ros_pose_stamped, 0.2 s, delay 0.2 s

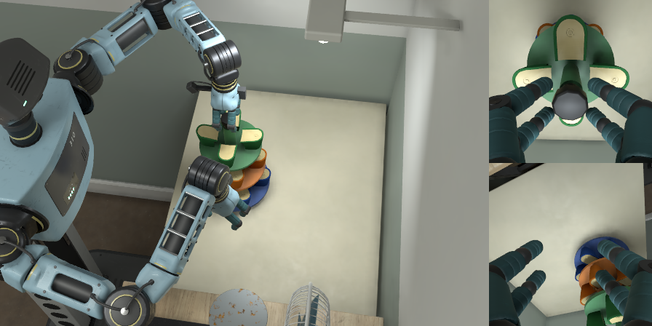R 464 3 259, 6 16 -99, -93 36 0, 55, tips 19 -36 131, 19 36 131, -19 36 131, -19 -36 131. L 430 240 306, -1 0 -100, -3 100 0, 35, tips 18 25 131, 19 -26 131, -19 -26 131, -19 26 130. Base. Camera 671 -664 1537, -12 53 -84, 99 16 -4
right_pose: {position: {x: 0.4645, y: 0.0027, z: 0.2589}, orientation: {x: -0.565, y: 0.821, z: 0.047, w: 0.070}}
right_gripper: {position: 0.0549}
right_thumb: {thumb_x: 0.0192, thumb_y: -0.0355, thumb_z: 0.1307}
right_index: {index_x: 0.0186, index_y: 0.0356, index_z: 0.1312}
right_middle: {middle_x: -0.0186, middle_y: 0.0363, middle_z: 0.1309}
right_ring: {ring_x: -0.0186, ring_y: -0.0363, ring_z: 0.1312}
left_pose: {position: {x: 0.4300, y: 0.2399, z: 0.3058}, orientation: {x: 0.013, y: -1.000, z: 0.000, w: 0.003}}
left_gripper: {position: 0.0347}
left_thumb: {thumb_x: 0.0185, thumb_y: 0.0251, thumb_z: 0.1307}
left_index: {index_x: 0.0186, index_y: -0.0258, index_z: 0.1313}
left_middle: {middle_x: -0.0186, middle_y: -0.0258, middle_z: 0.1309}
left_ring: {ring_x: -0.0186, ring_y: 0.0255, ring_z: 0.1305}
base: {forward: 0.0000, left: 0.0000, turn_left: 0.000}

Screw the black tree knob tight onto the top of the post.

right_gripper: {position: 0.0555}
right_thumb: {thumb_x: 0.0191, thumb_y: -0.0363, thumb_z: 0.1307}
right_index: {index_x: 0.0186, index_y: 0.0365, index_z: 0.1307}
right_middle: {middle_x: -0.0186, middle_y: 0.0360, middle_z: 0.1309}
right_ring: {ring_x: -0.0186, ring_y: -0.0364, ring_z: 0.1311}
left_pose: {position: {x: 0.4301, y: 0.2397, z: 0.3058}, orientation: {x: 0.014, y: -1.000, z: 0.001, w: 0.003}}
left_gripper: {position: 0.0238}
left_thumb: {thumb_x: 0.0185, thumb_y: 0.0186, thumb_z: 0.1297}
left_index: {index_x: 0.0186, index_y: -0.0164, index_z: 0.1288}
left_middle: {middle_x: -0.0186, middle_y: -0.0169, middle_z: 0.1294}
left_ring: {ring_x: -0.0186, ring_y: 0.0177, ring_z: 0.1291}
base: {forward: -0.0001, left: 0.0001, turn_left: 0.000}
